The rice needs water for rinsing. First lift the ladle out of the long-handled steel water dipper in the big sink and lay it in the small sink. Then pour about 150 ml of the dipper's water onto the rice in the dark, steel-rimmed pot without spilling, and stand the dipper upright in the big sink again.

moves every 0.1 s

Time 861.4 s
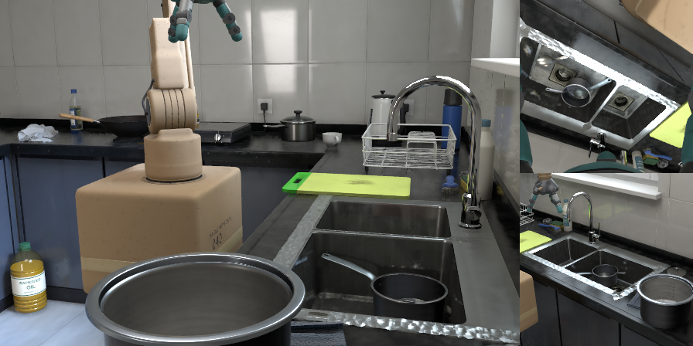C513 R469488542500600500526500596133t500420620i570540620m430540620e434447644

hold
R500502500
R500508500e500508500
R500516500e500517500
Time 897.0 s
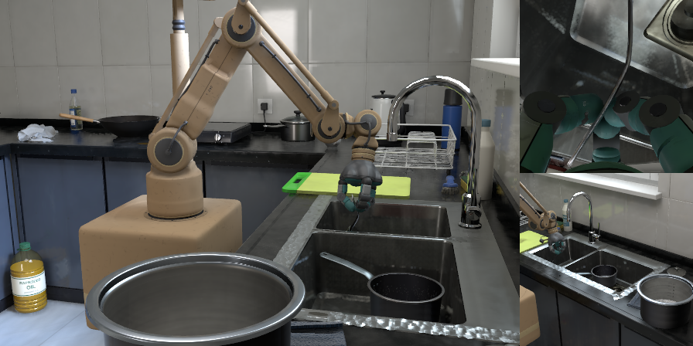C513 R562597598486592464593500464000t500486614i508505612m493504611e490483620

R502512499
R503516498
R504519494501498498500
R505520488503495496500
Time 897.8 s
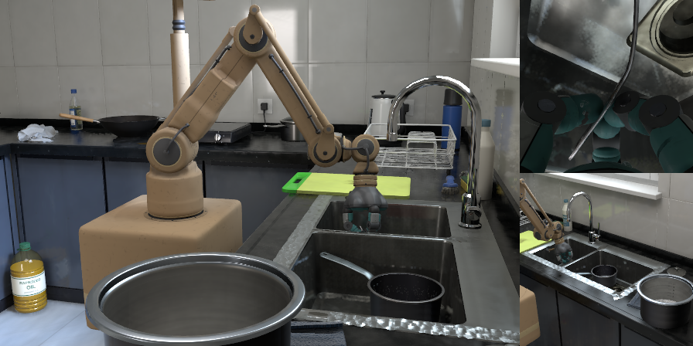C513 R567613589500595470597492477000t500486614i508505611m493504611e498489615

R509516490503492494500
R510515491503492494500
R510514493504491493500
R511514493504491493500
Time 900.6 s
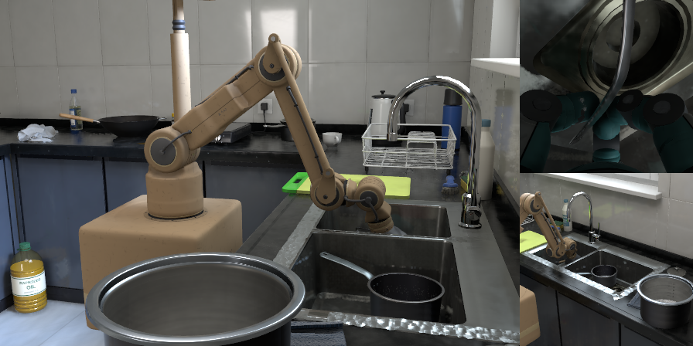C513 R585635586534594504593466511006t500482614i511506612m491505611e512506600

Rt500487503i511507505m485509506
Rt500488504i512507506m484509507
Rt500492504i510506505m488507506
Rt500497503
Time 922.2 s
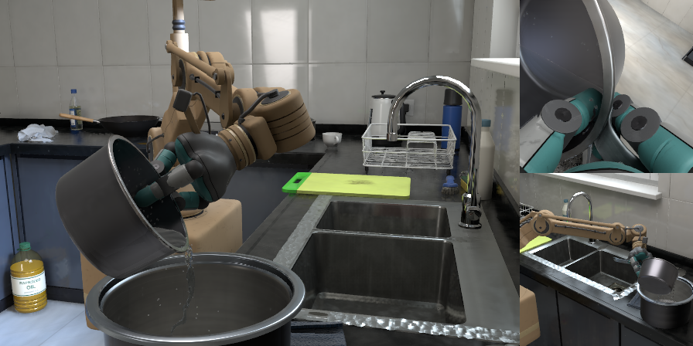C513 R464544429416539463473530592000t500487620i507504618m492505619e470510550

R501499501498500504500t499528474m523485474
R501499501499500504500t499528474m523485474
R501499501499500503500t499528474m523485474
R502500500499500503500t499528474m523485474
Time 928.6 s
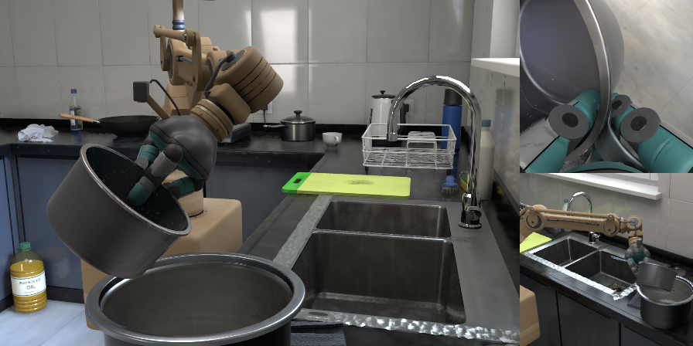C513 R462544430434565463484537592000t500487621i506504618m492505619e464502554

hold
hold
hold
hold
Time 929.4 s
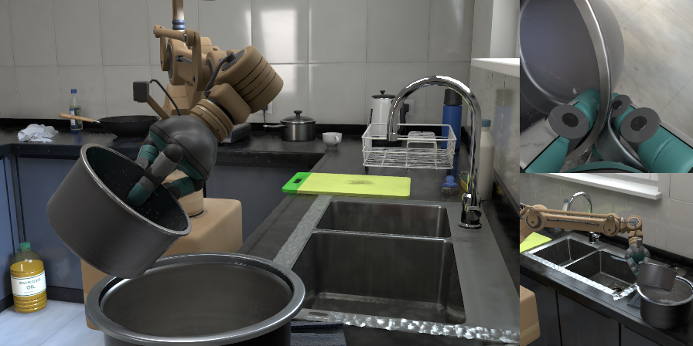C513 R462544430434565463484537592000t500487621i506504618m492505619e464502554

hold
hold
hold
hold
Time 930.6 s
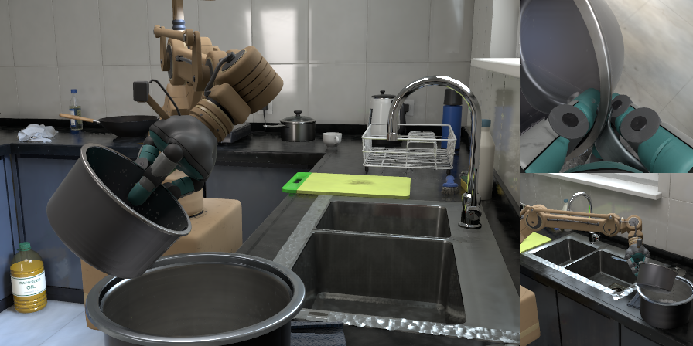C513 R462544430434565463484537592000t500487621i506504618m492505619e464502554

hold
hold
hold
hold
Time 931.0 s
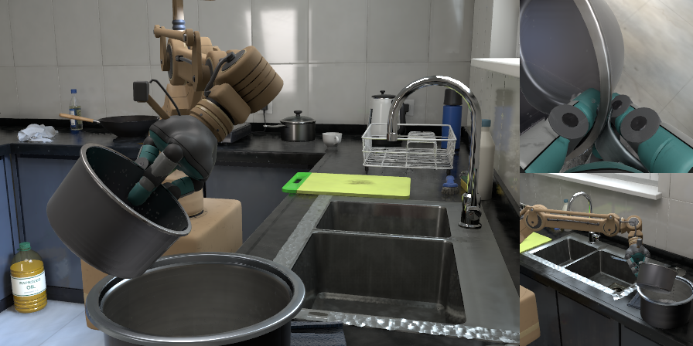C513 R462544430434565463484537592000t500487621i506504618m492505619e464502554

hold
hold
hold
hold
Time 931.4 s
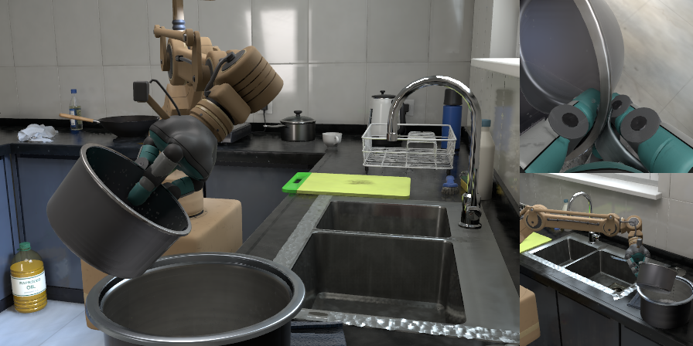C513 R462544430434565463484537592000t500487621i506504618m492505619e464502554

R500499502499500498500
R500499502499500496500
R499498504499500494500
R499498505500500491500
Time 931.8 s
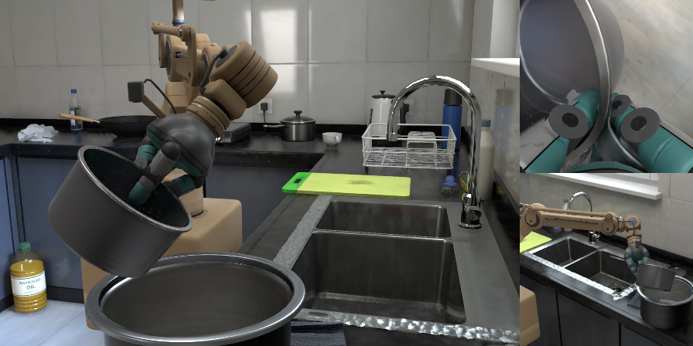C513 R462544432439570462487538592000t500487621i506504618m492505619e462500556

R499498506500500487500
R500499507499500484500
R504499511499500483500
R511498515500499483500
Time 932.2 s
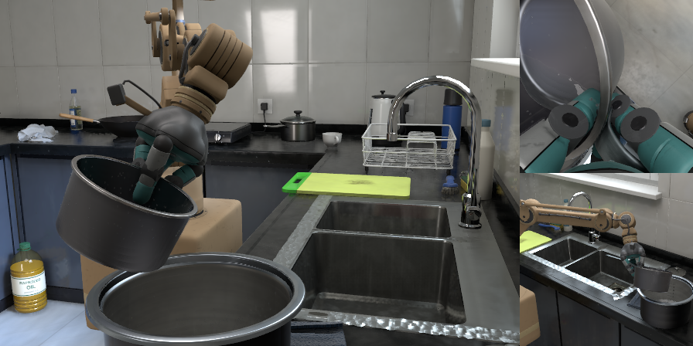C513 R463544435457582463496539592000t500487621i506504618m492505619e458495560

R524497521500496485500
R535497527501494487500
R543497530501494490500
R544497528501494492500
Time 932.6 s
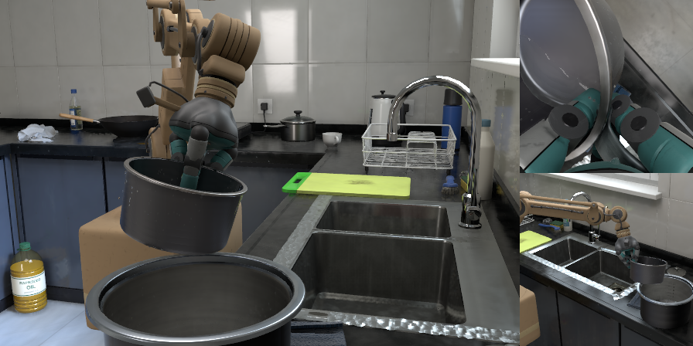C513 R478543447475589462496538592000t500487621i506504618m492505619e458487569

R545497528501493494500
R544497529500493494500
R544497529500494494500
R544497528501494494500
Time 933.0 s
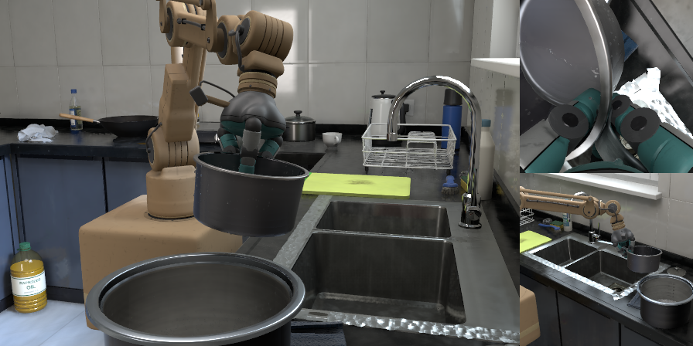C513 R498543459487591461490537592000t500487621i506504618m492505619e460482578

R544499529501493494500
R543501530501493494500
R541503532501492494500
R539506533500492495500
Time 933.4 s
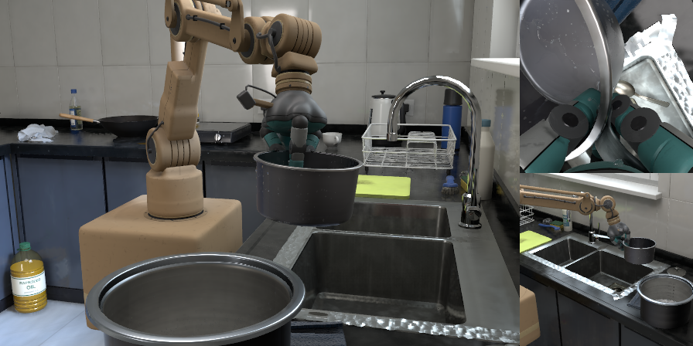C513 R516544473499593463483537591000t500487621i506504618m492505619e462479585

R537509535500492496500
R536511536500491497500
R533514537501491497500
R531517538501491498500
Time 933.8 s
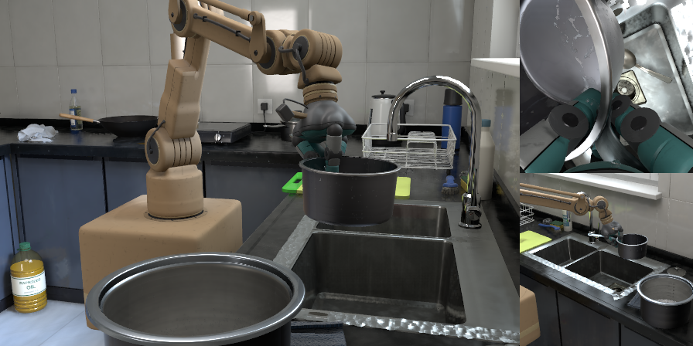C513 R531550489508593464473537589000t500487621i506504618m492505619e463476592

R528519539500490498500
R526521539500490499500
R524522539500490499500
R524524539500490500500
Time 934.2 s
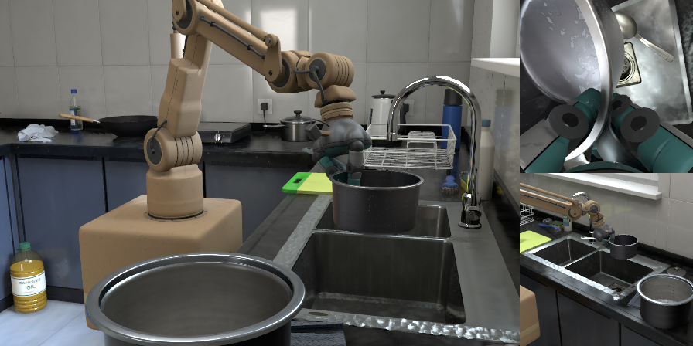C513 R542560506514593466460537584000t500487621i506504618m492505619e464475597

R524524540500490500500
R524523539500490500500
R522525538500490499500
R520527536500490499500
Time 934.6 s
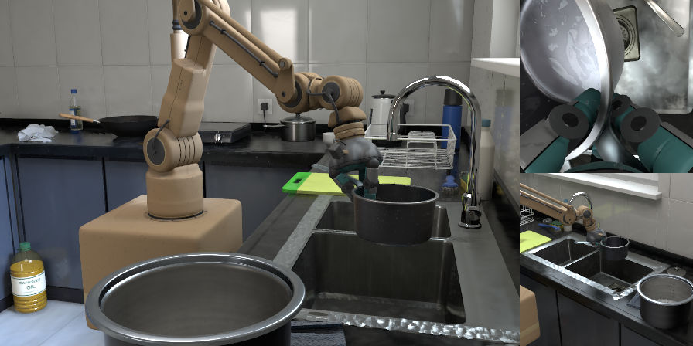C513 R552572523519593468448537577000t500487621i506504618m492505619e467475600

R518531531500491500500
R515534526500492500500
R511537521500493500500
R507538516500494499500
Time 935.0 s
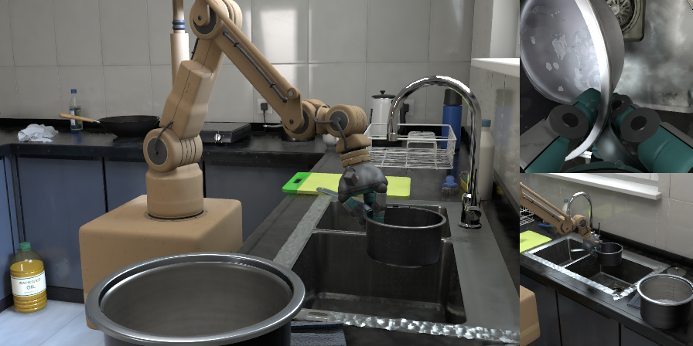C513 R558588533522593471439537570000t500487621i506504618m492505619e475478598

R504538512500494499500
R502538509500495500500
R502538508500496500500
R502538507500496500500
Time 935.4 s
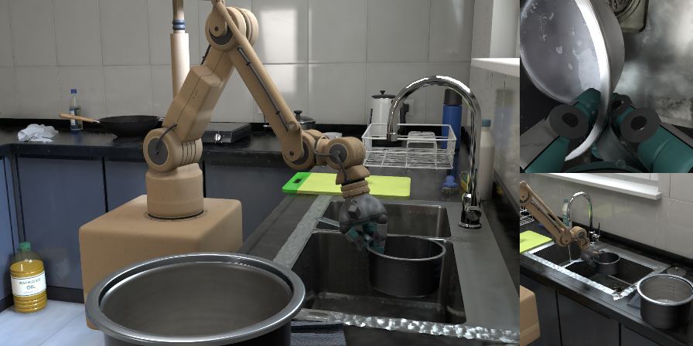C513 R560605537524593473434537566000t500487621i506504618m492505619e484485593

R501535506500497500500
R501532505500498499500
R501528504
R501524502
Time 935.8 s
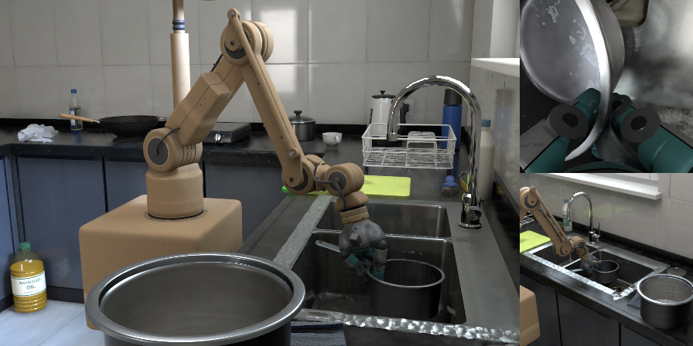C513 R560620539525593473433537564000t500487621i506504618m492505619e493493588

R500518501
R500511501
R500504501
hold
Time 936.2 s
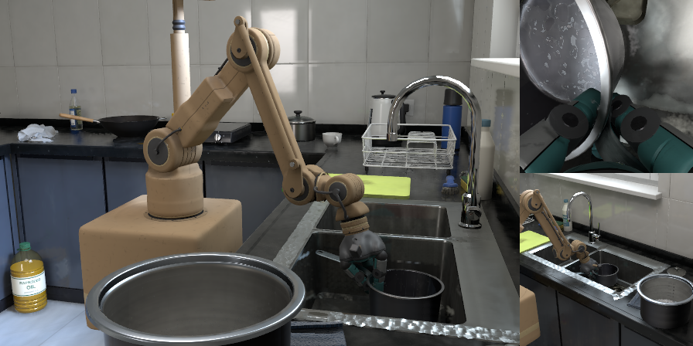C513 R560624540525593474433536564000t500487621i506504618m492505619e497497586

hold
hold
hold
hold
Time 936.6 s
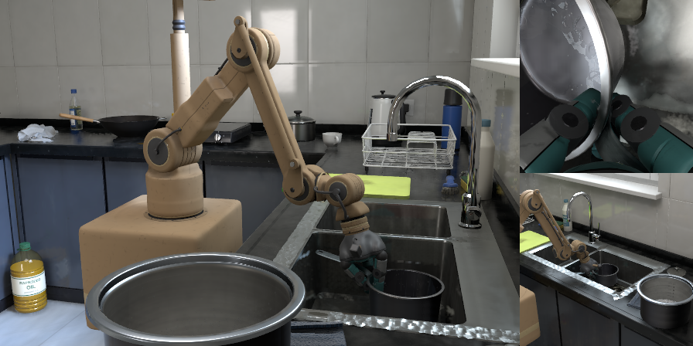C513 R560624539525593474433536564000t500487621i506504618m492505619e497497586

hold
hold
R499500501
R500502501
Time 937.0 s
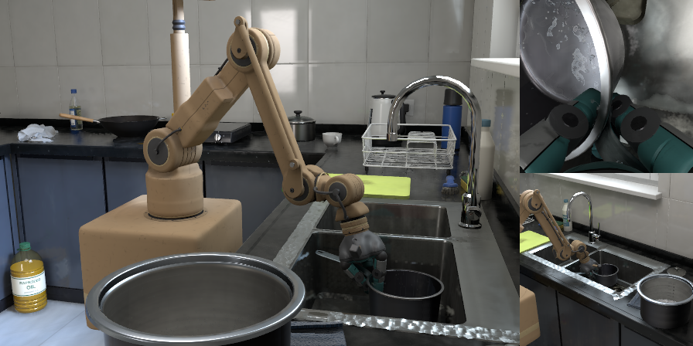C513 R560625540525593474433536564000t500487621i506504618m492505619e497497586

R500504501
R500505501
R499504501
R500503500
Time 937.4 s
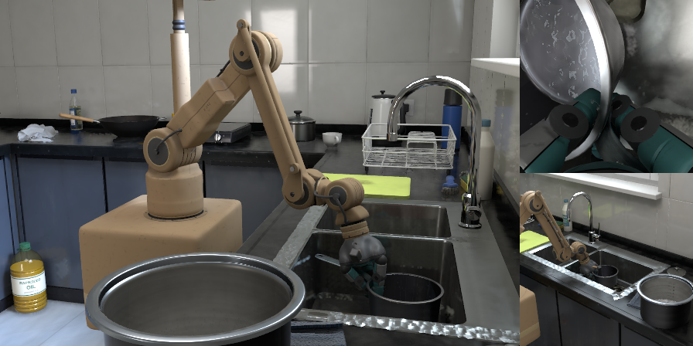C513 R560627540525593474433536564000t500487621i506504618m492505619e498499585

R500501500
hold
hold
Rt500524481i479488476m523487475
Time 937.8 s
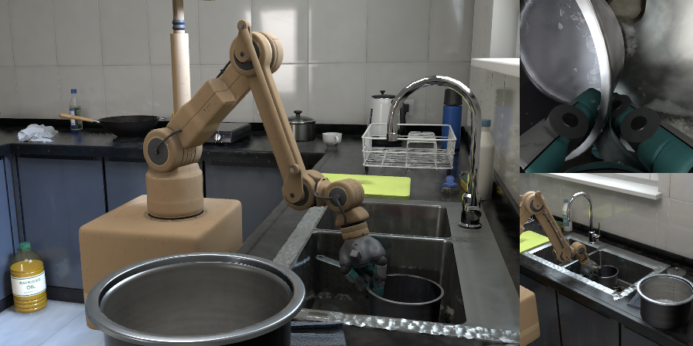C513 R560627540525593474433537564000t500487621i506504618m492505619e499499585

Rt500510494i491495492m510494492
Rt500499500i499500500m501500500
Ri500500501m499500500
Rt500500499
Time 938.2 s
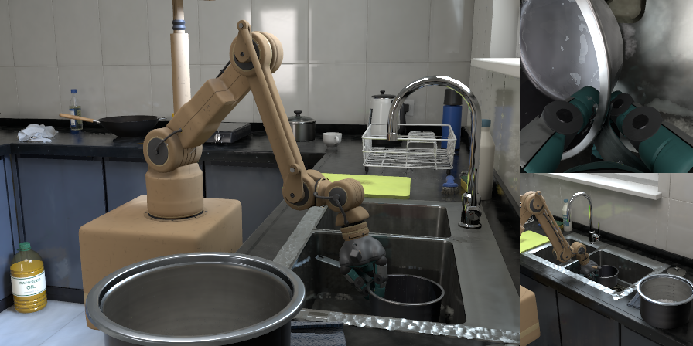C513 R560627540525593474433536564004t500484622i508505619m490506620e499499585

R500500500t500501499i499500500
Rt500499498i501500500m499501500
Rt500495498i504502502m495503502
Rt500491498i506504502m491505502
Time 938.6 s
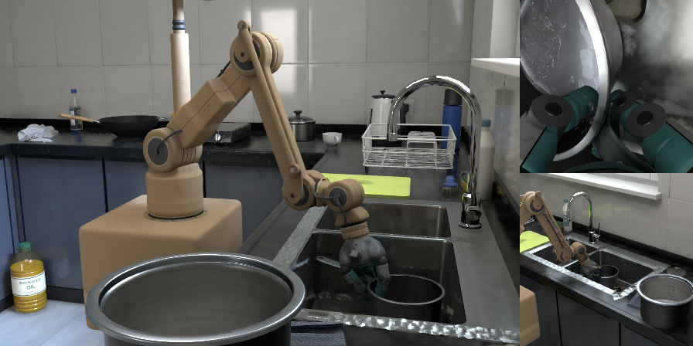C513 R561627540525593473433537564008t500481620i510506620m490506620e499499585

Rt500489496i511506500m485509498
Rt500490498i513507499m484509497
Rt500491500i515509501m486508499
Rt500491502i514508500m488507501
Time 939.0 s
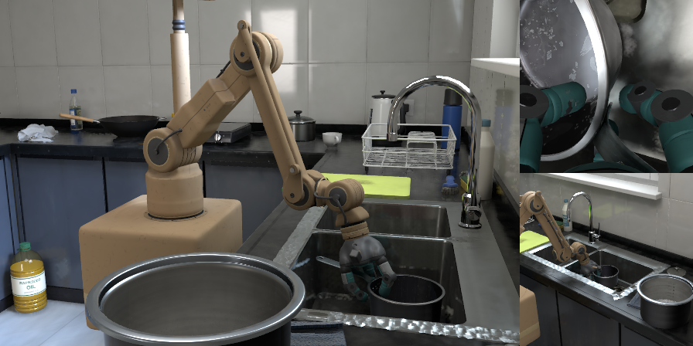C513 R560627540525593473433537564035t500469619i522513620m476514619e499499585

Rt500490501i513507500m489506501
Rt500491501i510506500m491505501
Rt500495500m493504500
hold
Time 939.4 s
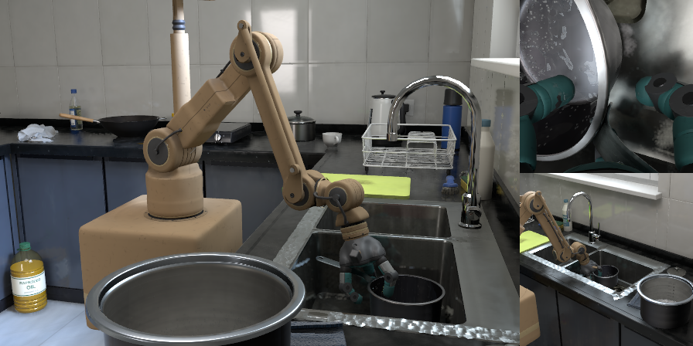C513 R560627540525593473433537564057t500460620i533519620m467519620e499499585

hold
hold
hold
hold
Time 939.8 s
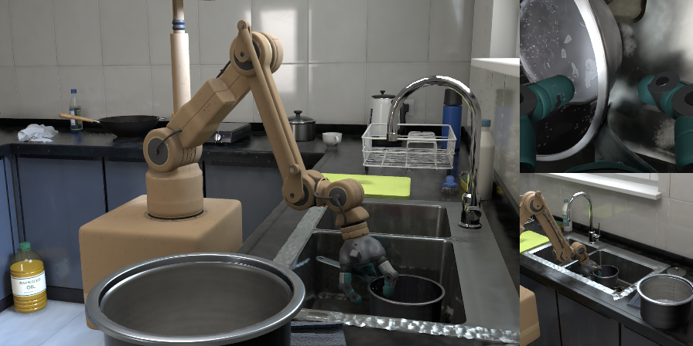C513 R560627540525593473433537564059t500460620i534520620m465520619e499499585

hold
hold
hold
hold
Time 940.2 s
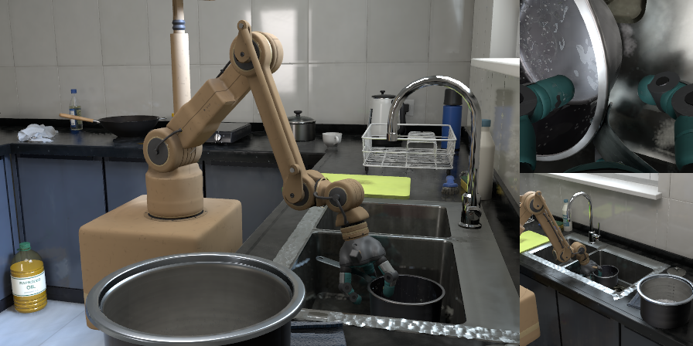C513 R560627540525593473433537564059t500460620i534520620m465520619e499499585

hold
R500495500
R500490500
R499482500
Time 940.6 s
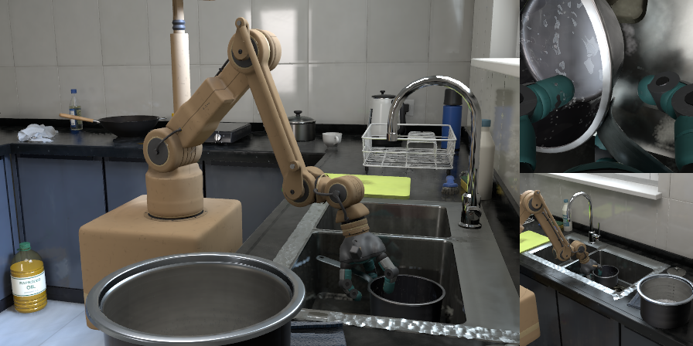C513 R561624540525593473433537564059t500460620i534520620m465520619e498498586

R499475500
R499469500
R500466500
R499462500
